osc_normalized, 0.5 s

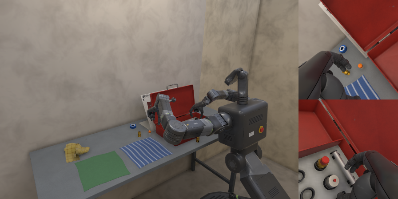R 399 20 102, 3 0 -100, 88 48 3, 54, tips 15 12 125, 24 81 126, 6 82 126, -10 41 66, -21 39 59. L 413 406 160, 1 0 -100, -100 5 -1, 64, tips 15 -7 124, 24 -84 126, 6 -88 125, -10 -40 66, -21 -39 59. Base. Camera -646 1130 782, 79 -50 -34, -54 -84 -1

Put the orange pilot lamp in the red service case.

[0.146, -0.544, 0.118, 0.004, 0.047, -0.019, -0.13, 0.000, 0.000, 0.000, 0.000, 0.000, 0.000, 0.000, 0.000, 0.000, 0.000, 0.000, 0.000, 0.000, 0.000, 0.000, 0.139, -0.021, -0.094, -0.001, -0.029, -0.117, 0.20, 0.000, -0.059, 0.000, -0.001, 0.045, 0.000, 0.000, 0.066, 0.001, 0.000, 0.000, 0.000, 0.000, 0.000, 0.000, 0.000, 0.000, 0.000]
